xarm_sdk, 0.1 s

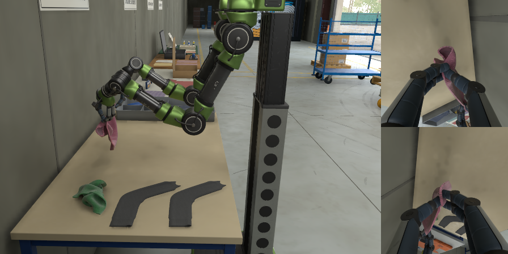R 645 -113 1084, 15 28 -95, -86 -43 -26, 0, tips 0 -9 144, 12 1 146, -12 2 145. L 646 103 1080, 17 -30 -94, 85 -44 29, 0, tips 0 7 145, 12 1 146, -12 -6 147. Base. Camera 254 1590 1556, 0 -95 -32, -100 -1 2
right.set_servo_cartesian([645.0, -113.4, 1084.1, -164.6, 10.4, -60.7])
right.set_gripper_position(0)
right.move_thumb(0.0, -9.3, 144.0)
right.move_index(11.5, 1.1, 145.7)
right.move_middle(-11.5, 1.6, 145.3)
left.set_servo_cartesian([646.4, 102.6, 1079.7, 162.8, 10.6, 59.5])
left.set_gripper_position(0)
left.move_thumb(0.0, 6.7, 145.2)
left.move_index(11.5, 0.7, 145.9)
left.move_middle(-11.5, -5.7, 147.3)
base.move(0.0, 0.0, 0.0)

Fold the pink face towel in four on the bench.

right.set_servo_cartesian([645.8, -116.7, 1087.4, -164.6, 10.4, -60.7])
right.set_gripper_position(2)
right.move_thumb(0.0, 16.5, 129.2)
right.move_index(11.5, -18.7, 134.2)
right.move_middle(-11.5, -16.9, 134.7)
left.set_servo_cartesian([645.8, 102.6, 1086.4, 163.8, 10.5, 59.1])
left.move_thumb(0.0, -22.3, 126.4)
left.move_index(11.5, 21.0, 133.7)
left.move_middle(-11.5, 17.9, 133.8)
base.move(0.1, -0.1, 0.0)
